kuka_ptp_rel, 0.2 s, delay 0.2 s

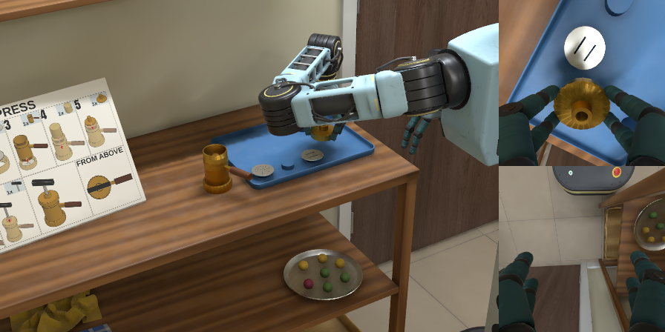R joints 22 8 -39 104 23 -115 -45, 406 -64 -26, 0 0 -100, 0 100 0, 112, tips 19 -66 131, 19 66 131, -19 66 131, -19 -66 131. L joints 65 54 -70 106 -104 94 88, 463 227 58, 0 0 -100, 79 62 0, 51, tips 19 33 130, 19 -34 131, -19 -34 131, -19 34 131. Torso joints 646. Base. Camera -991 1035 948, 79 -33 -51, -41 -91 -5

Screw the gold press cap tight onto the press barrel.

L: PTP_REL {A1 -0.34, A2 7.22, A3 2.58, A4 -1.62, A5 2.89, A6 0.08, A7 5.68}
L: GRIP(36.0)
